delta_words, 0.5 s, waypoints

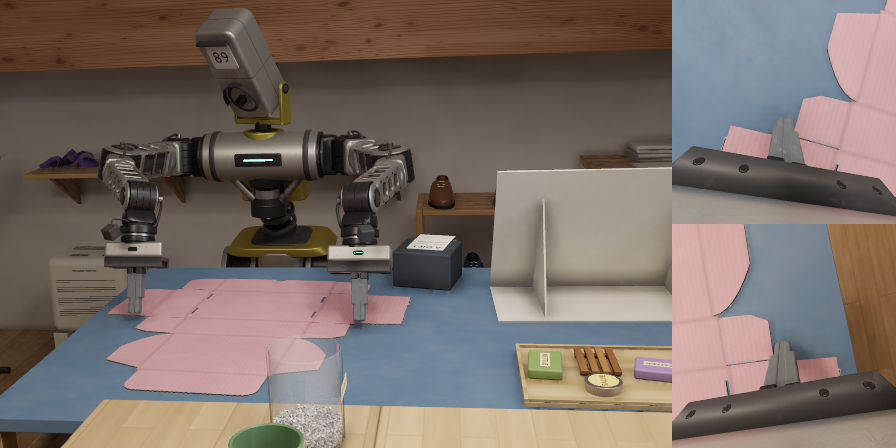R -398 510 1463, -5 93 -36, -99 0 14, 0. L 21 511 1378, -5 92 -40, -99 0 13, 0. Base. Camera 537, -1 24 97, 100 4 0

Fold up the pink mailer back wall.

R right 1 down 13 away 1 tipaway 0 L left 1 down 12 tipaway 0 B500500500
